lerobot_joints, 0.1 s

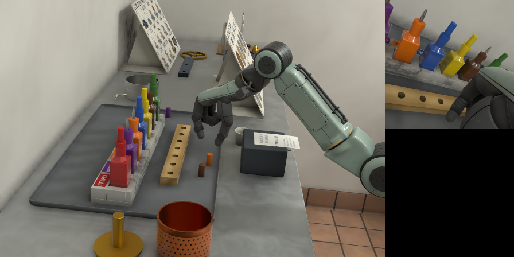R joints 19 15 117 -8 -92 9, 607 -187 86, 5 -3 -100, 86 -51 6, 18, tips 19 30 149, 20 82 150, 8 53 89, -13 48 80. Torso joints 679. Base. Camera 567 943 594, 7 -91 -40, -99 -10 6
{"j1.pos": 18.7, "j2.pos": 15.0, "j3.pos": 116.5, "j4.pos": -7.5, "j5.pos": -91.9, "j6.pos": 8.9, "grip.pos": 16, "thumb_x.pos": 19.3, "thumb_y.pos": 30.4, "thumb_z.pos": 148.9, "index_x.pos": 20.1, "index_y.pos": 82.3, "index_z.pos": 150.0, "middle_x.pos": 8.2, "middle_y.pos": 52.7, "middle_z.pos": 89.0, "ring_x.pos": -13.5, "ring_y.pos": 48.1, "ring_z.pos": 80.0, "t1.pos": 679.1, "forward.pos": 0.0, "left.pos": 0.0, "turn_left.pos": 0.0}

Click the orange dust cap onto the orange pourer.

{"j1.pos": 18.8, "j2.pos": 12.9, "j3.pos": 115.5, "j4.pos": -7.5, "j5.pos": -89.0, "j6.pos": 9.2, "grip.pos": 15, "thumb_x.pos": 19.2, "thumb_y.pos": 30.4, "thumb_z.pos": 148.6, "index_x.pos": 20.8, "index_y.pos": 81.3, "index_z.pos": 149.6, "middle_x.pos": 8.1, "middle_y.pos": 52.6, "middle_z.pos": 89.4, "ring_x.pos": -13.5, "ring_y.pos": 48.0, "ring_z.pos": 79.8, "t1.pos": 679.2, "forward.pos": 0.0, "left.pos": 0.0, "turn_left.pos": 0.0}
